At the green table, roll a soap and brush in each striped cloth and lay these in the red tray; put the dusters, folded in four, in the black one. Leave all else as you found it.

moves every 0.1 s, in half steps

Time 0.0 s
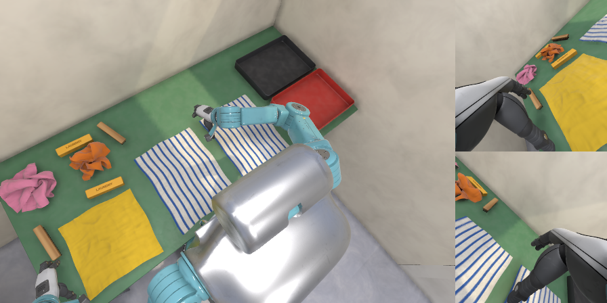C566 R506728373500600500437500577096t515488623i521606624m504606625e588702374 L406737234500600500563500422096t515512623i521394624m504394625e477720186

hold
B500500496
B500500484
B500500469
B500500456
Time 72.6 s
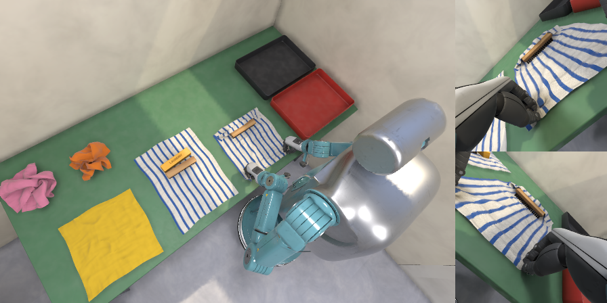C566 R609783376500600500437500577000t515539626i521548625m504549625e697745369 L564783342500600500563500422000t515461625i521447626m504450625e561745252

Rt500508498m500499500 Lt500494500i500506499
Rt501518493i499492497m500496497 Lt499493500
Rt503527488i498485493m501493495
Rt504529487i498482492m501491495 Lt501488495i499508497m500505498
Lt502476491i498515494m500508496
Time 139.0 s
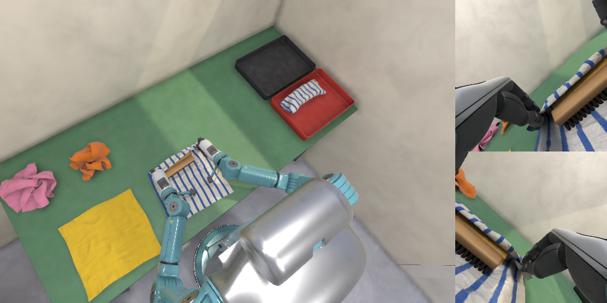C566 R503775369465583543447444564000t514540624i522550626m504550625e605747321 L460775334465583543552556436000t514464626i520451625m504454625e484747224

R509520491506500506500 L509518491506500506500
R506510494504500503500 L504512495
L501504497i500507497
hold
hold
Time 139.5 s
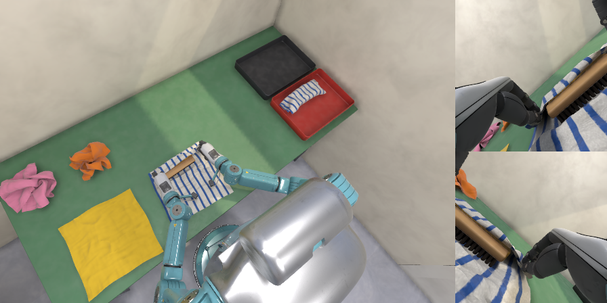C566 R504778368463581546449441562000t514540624i522550626m504550625e607748318 L461778333463581546551559437000t514464626i521452625m504454625e486748222

hold
hold
hold
R503502501
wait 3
Rt501509497i499495498m500500499 Lt501486496i499504499m500501499
Rt501500499i499504500m500506501 Lt501495498i500495501m500492500
Rt501491500i500516501m500514501 Lt500505498i500485502m500487499
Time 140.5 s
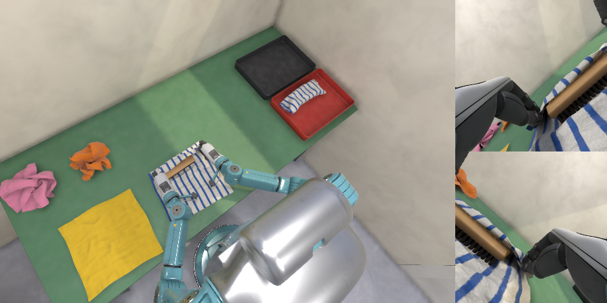C566 R504778368463581546449441562000t514540624i522551626m504552624e607748318 L461778333463581545551559437000t515464626i521451625m504452625e486748222

Rt501487500i500517501m500515501 Lt501510498i500482501m500482500
Rt500487501i500513500 Lt500512499i500482500m500485500
Rt500493500 Lt500507500i500491499m500491501
Li500497499
hold
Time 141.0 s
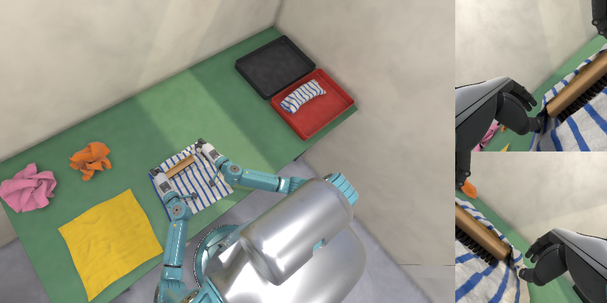C566 R504778368463581546449441562024t515527624i521567626m504567625e607748318 L461778333463581545551559437025t515473624i521433626m504434625e486748222

hold
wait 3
R505496484499500498500t500494500i500505500m500505500 L506496486499500498500t500505500i500495500m500494500
R510490467496500497500t500490500i500509500m500510500 L512492468498500496500t500509500i500491500m500490500
R517486452494500497500 L521486455495500496500
R523482446492500493500e525500487 L526482447492500493500
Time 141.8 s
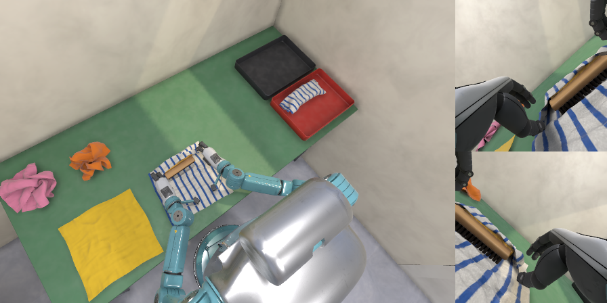C566 R506776362464583544448444564040t515519624i521574626m504575625e610748316 L463776327465582544552557436040t515480624i521426625m504425625e486748217

R531478447487500489500e525498496 L531478447487500489500
R534474450483500486500 L535474451482500487500
R535474451481500485500 L538474452481500485500e491494482
R538474452480500484500 L538474452480500484500
R538482452479500482500 L538484452480500484500
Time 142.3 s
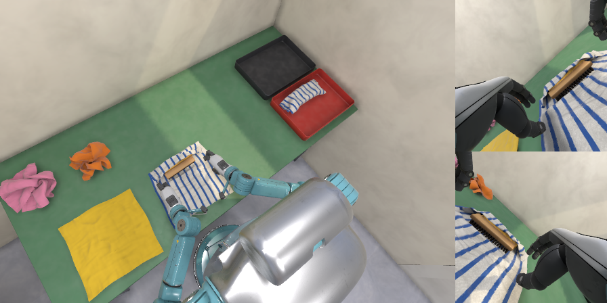C566 R516770348475592530442461571044t515517624i521576626m504577625e615748314 L473770313475592531558539429043t515482624i521424625m504423625e484746209

R538492452479500482500 L539494454477500483500
R538504452479500482500 L539504454477500483500
R539512454478500480500e507500492 L538510452477500483500
R537518455476500481500e507500492 L536518453477500483500
R534524457479500482500e507502487 L535524459479500482500
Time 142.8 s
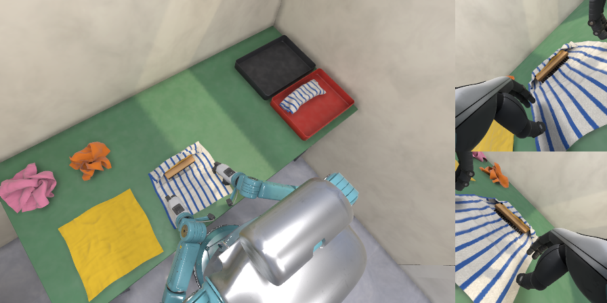C566 R527771334491599511437486576044t515517624i521576626m504577625e617748311 L484771299491599511562515423043t515482624i521424625m504423625e487746206

R528528467483500486500 L528528467483500484500
R518528479488500491500 L518528479487498489500
R510518490 L509518491
R503506496 L503506496497500499500
hold
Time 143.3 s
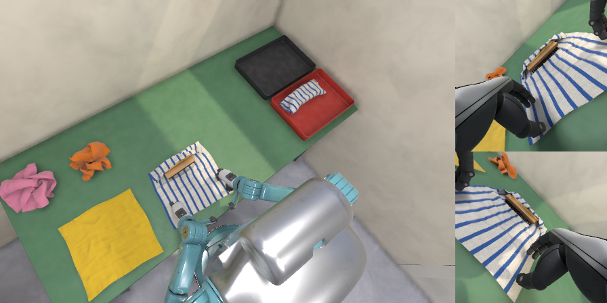C566 R532777329499600502436498577044t515517624i521576626m504577625e619748308 L489777294499600502563502423043t515482624i521424625m504423625e489747204

hold
R497506495499500498500 L493506499
R494512489 L485514497503500501500
R492518486 L478520494504500503500
R493522483 L478522494
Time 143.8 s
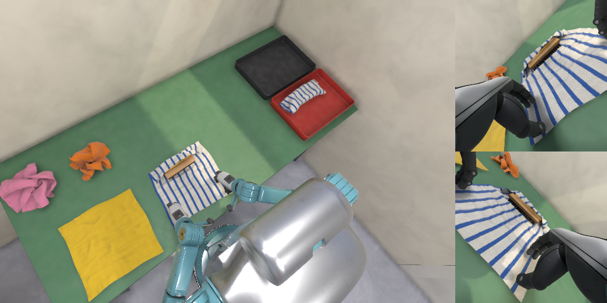C566 R531780326499600501437499577044t515517624i521576626m504577625e618749307 L485780293498600503563504422043t515482624i521424625m504423625e488746202

R496522488 L485522497
R499522494498500501500 L493520499
R499518498 L497516499e495498496
R500512500 L500514500e495498496
R500506500 Le499498498
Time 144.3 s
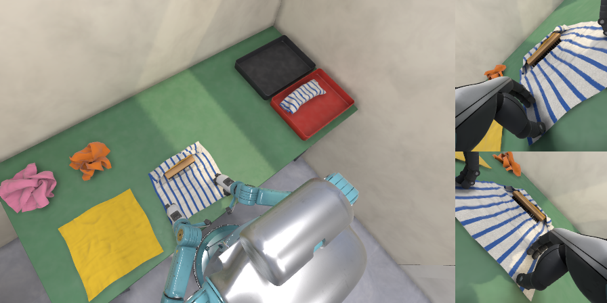C566 R530784325499600501437499577044t515517624i521576626m504577625e619749306 L484783293498600503563504423044t515483624i521424625m504423625e486745200

hold
L500508500501500502500
hold
Rt500500501i500501500
Rt500503501i500497500m500497500 Lt501497500i500502500m500503500
Rt500505501i500494500m500495500 Lt501495500i500505500m500505500
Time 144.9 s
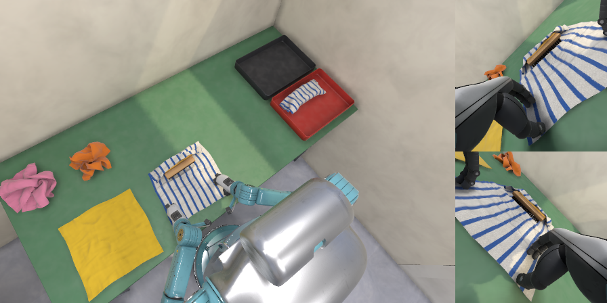C566 R530783325499600500437499577043t515517624i521576626m504576625e619749306 L484783293497600503563504423043t515483624i521424625m504424625e486745200

Rt500505500 Lm500505500
Rt500506500i500494500m500495500 Li500505500m500505500
Rt501506500i500494500m500495500 Li500505500m500505500
R499508503502500499500i500494500m500495500 Lt501496500i500505500m500505500
Rt501507500i500494500m500495500 Lt501500500i500505500m500505500
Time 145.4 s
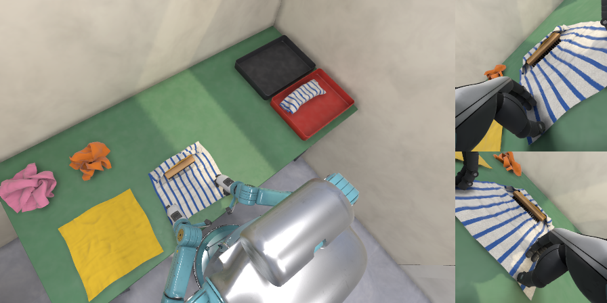C566 R530783325499600500436500577032t515520625i521566626m504568625e618749305 L484783292498600503563504423034t514481624i521432625m504432625e486745200

Rt501508499i500494500m500495500 Li500505500m500505500
Rt501509499i500494500m500495500 Li500505500m500505500
Rt501509499i500493500m500495500 Li500505500m500505500
Ri500493500m500495500 Li500505500m500506500
Rt500505500i500493500m500495500 Li500505500m500506500
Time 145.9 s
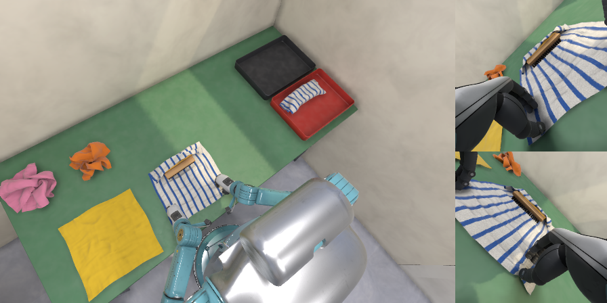C566 R530783325499600501437499577016t515528624i521558626m504561625e618749306 L484783293498600503563504423028t515482624i521439625m504439626e486745200

Rt500505500i500492499m500495500 Li500505500m500506500
Ri500492499m500495500 Li500505500m500506500
Rt500505500i500493498m500494500 Li500505500m500506500
Rt500505500m500494500 Li500506500m500506500
Rt500506500m500494500 Li500506500m500506500
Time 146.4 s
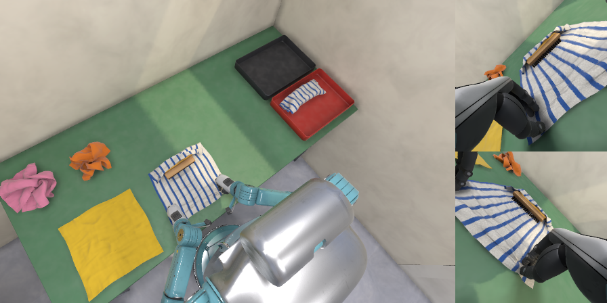C566 R530783325499600501436499577003t515532625i521547625m504554626e618749305 L484783293497600503563504423020t515482624i521446626m504448626e486745200

Rm500494499 Li500506499m500505500
Rt500506499i500499500m500498499 Lt501494500i500503499m500501499
Rt500510497i500497499m501498499 Lt501489499i499504498m500502498
Rt501514496i499495498m501498499 Lt501485498i499505498m500503498
Li500504499m500504499
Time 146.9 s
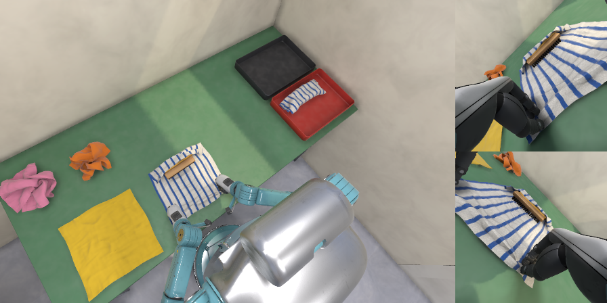C566 R530783325499600501436499577000t515535625i522546624m504549625e618749305 L484783292498600503563504423005t515475624i520457623m504454624e486745200

Lt501490499
Li500502499
Lt500493500
Lt500494499
Lt500494499
R501506502 L498506501
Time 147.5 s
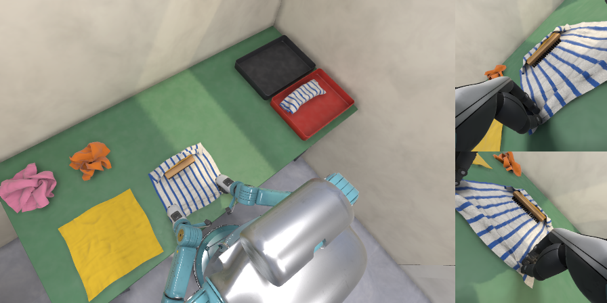C566 R530783325499600501436499577000t515535625i521546624m505548625e618749305 L484783293497600504563505423000t516469624i521456623m504456624e487745200

R500498504 L498498501499500498500
R499486507 L497486504497500499500
R498472508500500500500 L498470508497500499500
R496462509 L497462511496500497500
R495460512 L495460512496500497500
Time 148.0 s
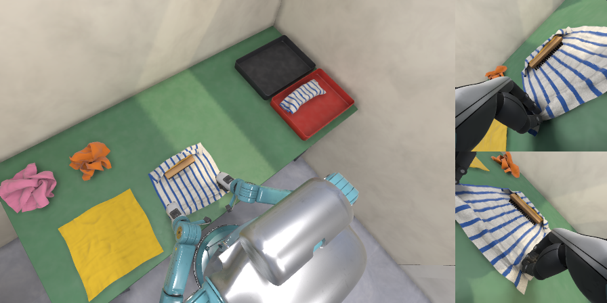C566 R530780326500600501436499577000t514538624i521546624m505547625e617749307 L484779294498600502563502423000t515468623i521456623m504456624e486745203

R492462515499500498500e476502520 L493462513
R492464518i500498499m500500499 L492464515499500498500
R489466522 L492466518499500498500
R487466523 L491466521
R487466523t502503499i500502500m500501500 L489466522
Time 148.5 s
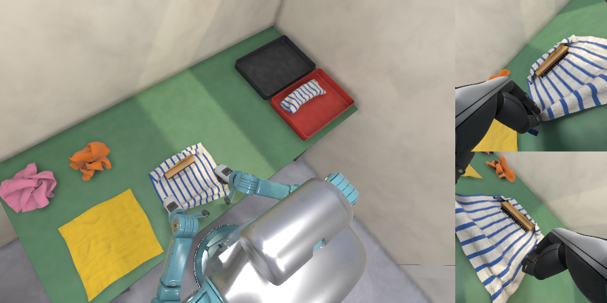C566 R527769331500600500436500577000t514538624i521546624m505548624e610749311 L481768298500600500563500423000t515468623i521456623m504456624e483746212

R487468523t501503499 L489468522
R487470523t501502499 L488470520
R490474519 L491474516
R491480514i500503501 L493480513e487496523
R495488507 L497488506
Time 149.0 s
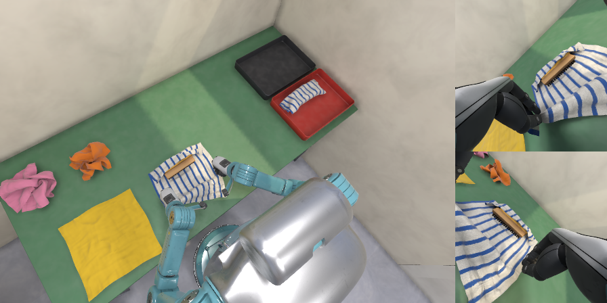C566 R524761337500600500436500577000t514537624i521546624m505549624e603749315 L479761303500600500563500423000t515468623i521456623m504456624e481746220

hold
hold
hold
hold
R503506496500502500500t501501500i501504501m499503501
R503512494t501491501i501515503m499514502
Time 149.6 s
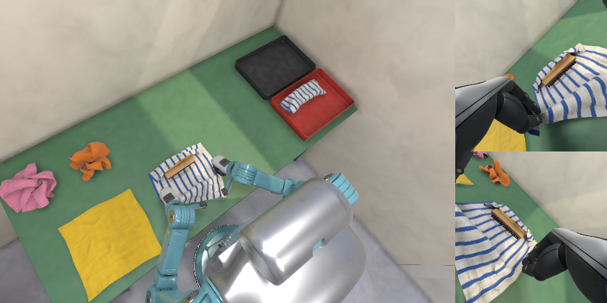C566 R524761337500600500437500578000t514537624i521547625m505549624e603749315 L479760303500600500563500423000t515468623i521456623m504456624e480745220

R504518491500504500500t501480501i502525503m499525502
R504520491501504502500t501477500i501526501m500527500
R505522488501504502500i500522498
R507524487t500492499
R505524488500504500500i499507499
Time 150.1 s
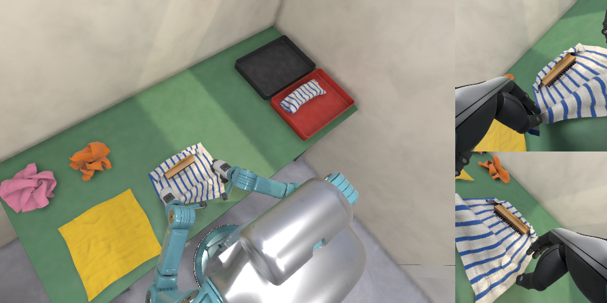C566 R525766334500600501439499579046t515515624i522575626m504578625e607750312 L479760303500600500563500423000t515468623i521456623m504456624e480745220

R505522488500506500500
R504522486501504502500
R505522488501504502500
R505522488500504500500
R503522489500506500500
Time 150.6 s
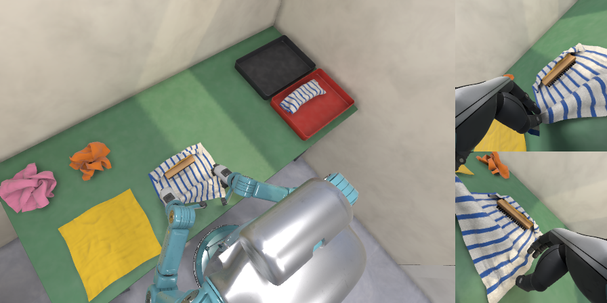C566 R527772331499600501443499582050t515514624i521579626m504579625e610750308 L479760303500600500563500423000t515468623i521456623m504456624e480745220

R501518488502506499500e504500491
R499516489503508501500e500500491
R497516490501510502500
R496514488500510500500
R494512489500510500500
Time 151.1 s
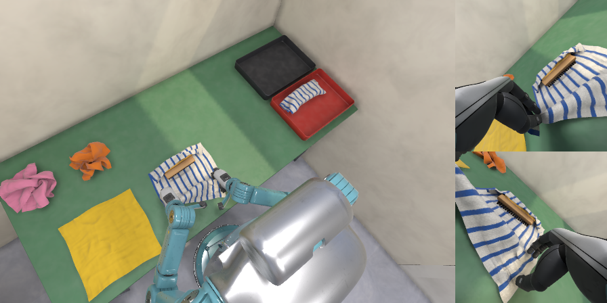C566 R526776328499600502449498586050t515514624i521579626m504579625e610751304 L479760303500600500563500423000t515468623i521456623m504456624e480745220

R495512491500510500500
R495514491501512502500
R497514490501510502500
R498514492502508499500
R497516495500506500500
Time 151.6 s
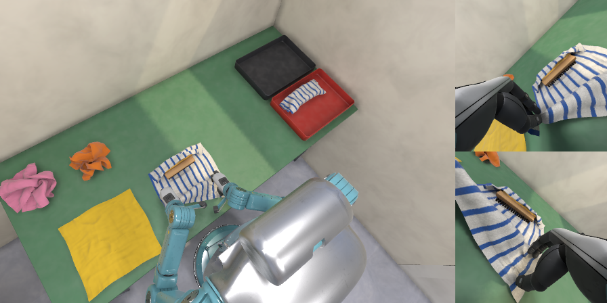C566 R525780326499600503458497591050t515514624i521579626m504579625e608751300 L479760303500600500563500423000t515468623i521456623m504456624e480745220

R498518496
R500516500
R501514502
R500510500
R500508500
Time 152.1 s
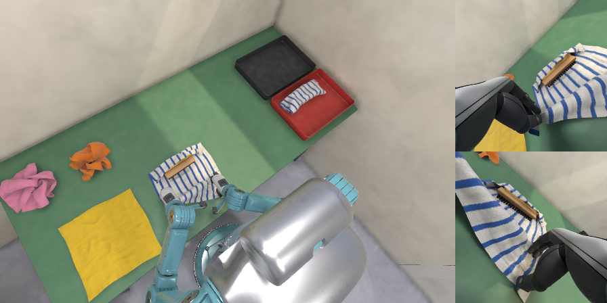C566 R525783325498600503459497591051t515514624i521579626m504579625e608751299 L479760303500600500563500423000t515468623i521456623m504456624e480745220

Rt501501501
hold
R502508499502500499500
hold
Rt502501500
Rt502503500i500497500m500497500
Rt501505500i500495500m500495500
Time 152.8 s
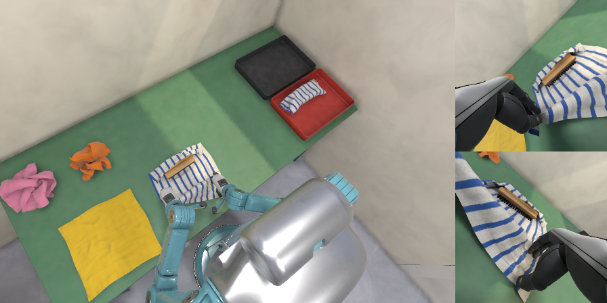C566 R525783325499600502459497591050t514514624i521579626m504579625e608751299 L479760303500600500563500423000t515468623i521456623m504456624e480745220

Ri500495500
Ri500495500m500495500
Rt501505500i500494500m500495500
Ri500494500m500495500
Rt501506500i500494500m500495500
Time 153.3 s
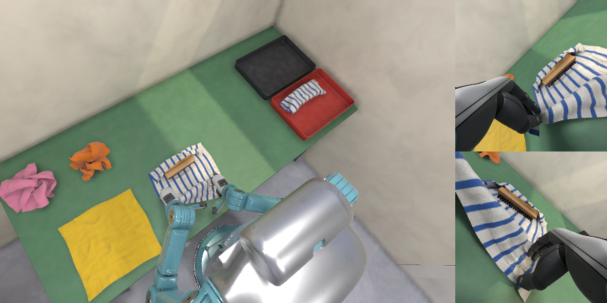C566 R525783325499600502459498591040t514515625i521569626m504570625e608751299 L479760303500600500563500423000t515468623i521456623m504456624e480745220

Ri500494500m500495500
Ri500494500m500495500
Rt501507500i500494500m500495500
Ri500494500m500495500
Rt501508500i500494500m500495500
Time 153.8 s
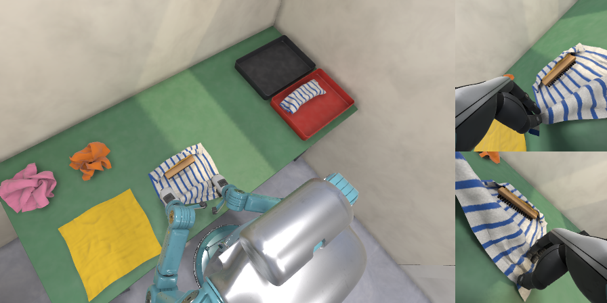C566 R525783325499600502459498591030t514516625i521561626m504563625e608751299 L479760303500600500563500423000t515468623i521456623m504456624e480745220

Rt501509500i500494500m500495500
Ri500493500m500495500
Rt501510499i500493499m500495500
Rt501511499i500493499m500495500
Ri500494499m500495500
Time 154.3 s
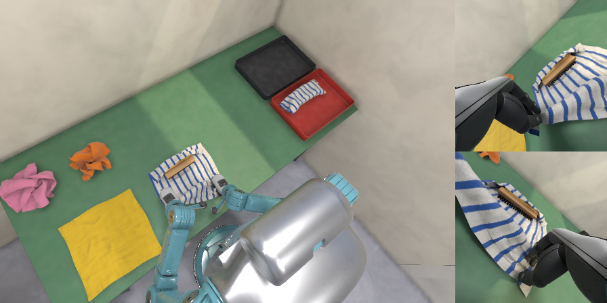C566 R525783325499600502459498591015t514523625i521551625m504556625e608751299 L479760303500600500563500423000t515468623i521456623m504456624e480745220

Rt501509500m500495500
Rt501508500i500496499m500495500
Rt501509500m500495500
Rt501510499m500494499
R502510504t501511499m500496500
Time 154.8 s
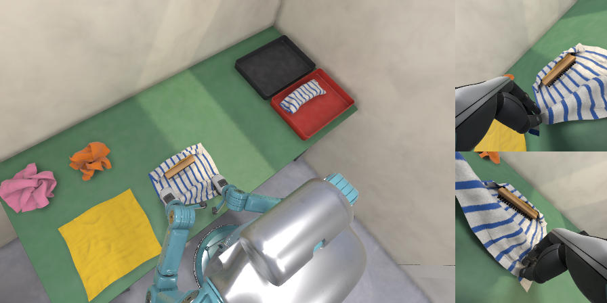C566 R525783325498600502459497591004t514529625i521547624m504549625e608751299 L479760303500600500563500423000t515468623i521456623m504456624e480745220

Rt501510499
Rt501509499
Rt501509499
Rt501508498i500498499m500498499
Rt501512497i499495498m500497498
Rt501514496i499494498m501496498
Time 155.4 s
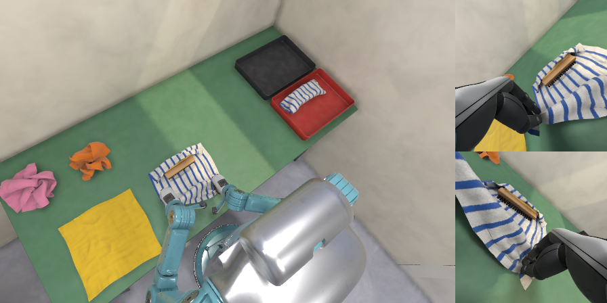C566 R525783325498600503459497591000t515534625i521546624m504547626e608751299 L479760303500600500563500423000t515468623i521456623m504456624e480745220

hold
Ri499494498
Rm500496498
hold
hold
hold
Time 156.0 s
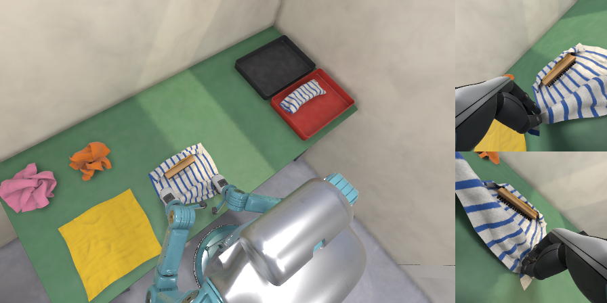C566 R525783325498600503459497591000t514535625i521545624m504547626e608751299 L479760303500600500563500423000t515468623i521456623m504456624e480745220

R504502503499496498500
R506494506499492498500
R505482509499490498500
R505472509499486498500
R505470509497486499500
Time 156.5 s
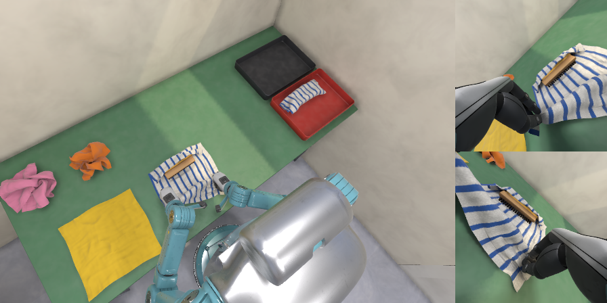C566 R526780326500600502452498588000t513538625i521546624m504546625e609751302 L479760303500600500563500423000t515468623i521456623m504456624e480745220

R505472509497486499500
R504476507497488499500
R503480505499490498500t502507498i500500499m500503500
R502488504m500503500
R501496502500498500500t502505498i500501500
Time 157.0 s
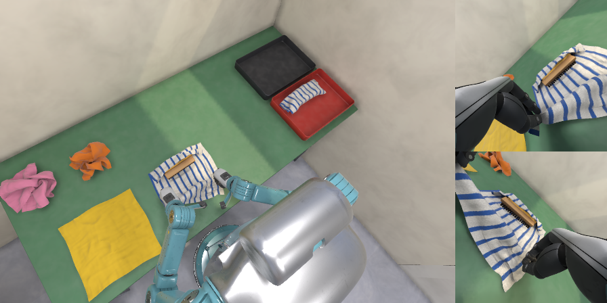C566 R527774328500600500444500583000t514540624i521548624m504548625e610750306 L479760303500600500563500423000t515468623i521456623m504456624e480745220

Rt502503499
hold
Rt501502499i500499500m500501500
R500502500500502500500t501495500i500508502m500509501e498500505
R497502499500504500500t501482501i502523503m500520502
R497504499500504500500t501473501i502530501m500530501
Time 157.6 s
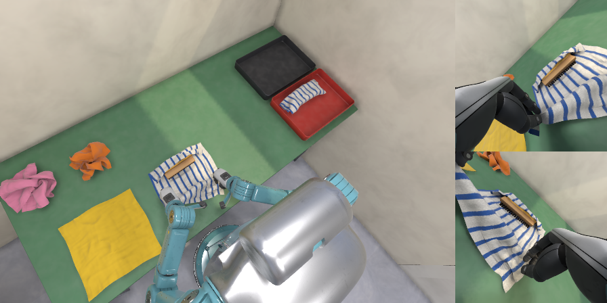C566 R527774328500600500445500583016t515530625i522562627m504561626e610750306 L479760303500600500563500423000t515468623i521456623m504456624e480745220

R497504499498504501500i500524499m500522499
R497504499498506501500i499515498m500516499
R496502500500506500500t500494499m500507499
R496502500499506498500
R496504502
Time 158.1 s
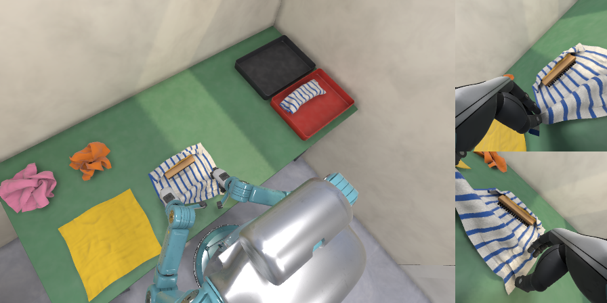C566 R526775328501600499449501586055t515512624i522582626m504582625e608751305 L479760303500600500563500423000t515468623i521456623m504456624e480745220

R496504502500504500500
R497502499500506500500
R497502499500506500500
R497504499500506500500
R496504502500506500500
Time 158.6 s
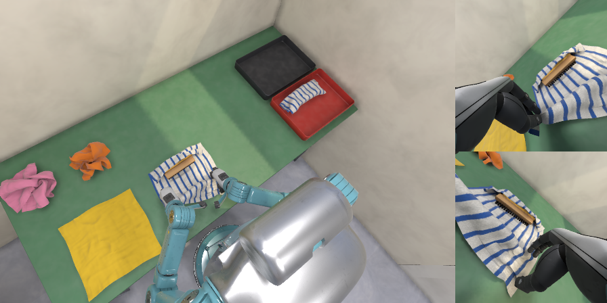C566 R525776328500600499454501589056t515511624i522582626m504582625e606751303 L479760303500600500563500423000t515468623i521456623m504456624e480745220

R496504500499506498500
hold
R497502499500504500500
R498504501500506500500
R496504500498506501500
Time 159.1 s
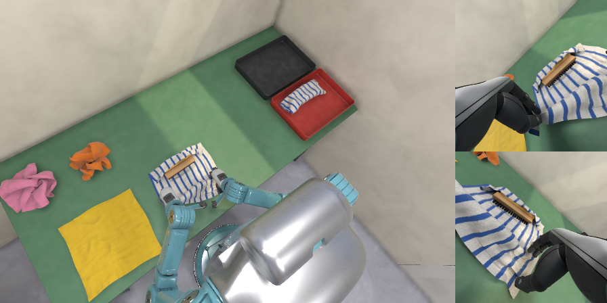C566 R524777328501600498458502591056t515511624i522582626m504582625e604751302 L479760303500600500563500423000t515468623i521456623m504456624e480745220

R496502500500506500500
R496502500500506500500
R497504499500506500500
R498504501
R498506501500504500500
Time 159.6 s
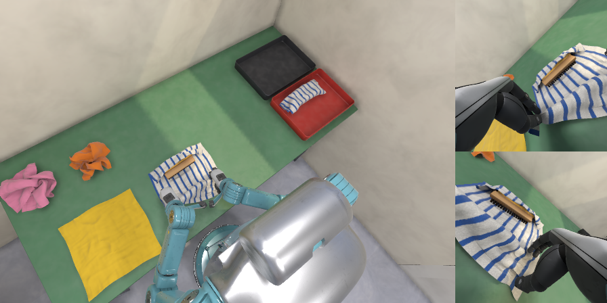C566 R523778328501600498462502593056t515511624i522582626m504582625e602751301 L479760303500600500563500423000t515468623i521456623m504456624e480745220

R498508501
R498512501500502500500
R500514500
R500514500
R500512500
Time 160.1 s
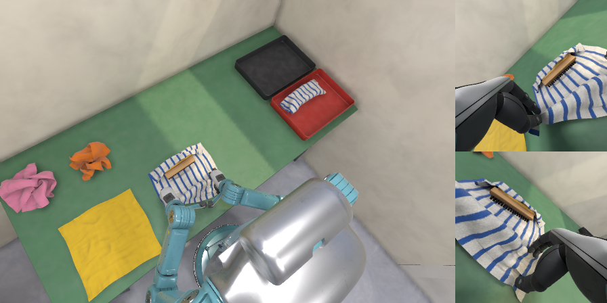C566 R523781328501600498464502593056t515511624i522582626m504582625e602751300 L479760303500600500563500423000t515468623i521456623m504456624e480745220

hold
hold
hold
R500504500
R500506500
R500508500
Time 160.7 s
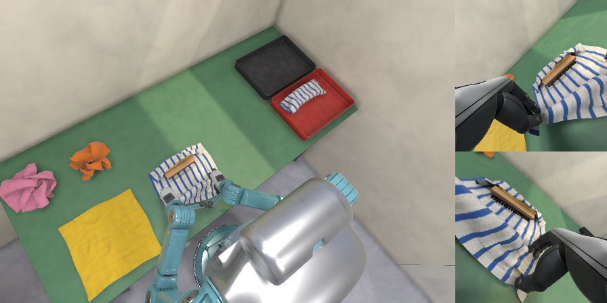C566 R523782328501600498463502593056t515511624i522582626m504582625e603751300 L479760303500600500563500423000t515468623i521456623m504456624e480745220

R500510500
R500510500
R500506500
R502506499
R502506499497500499500
